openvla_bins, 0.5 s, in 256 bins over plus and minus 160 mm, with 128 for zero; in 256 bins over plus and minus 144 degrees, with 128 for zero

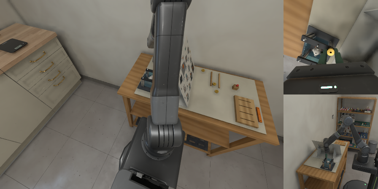R 129 -168 847, 0 57 82, 99 -11 8, 23. Base. Camera 728, 0 -57 -82

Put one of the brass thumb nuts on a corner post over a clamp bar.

128 128 128 128 152 163 2 128 128 128
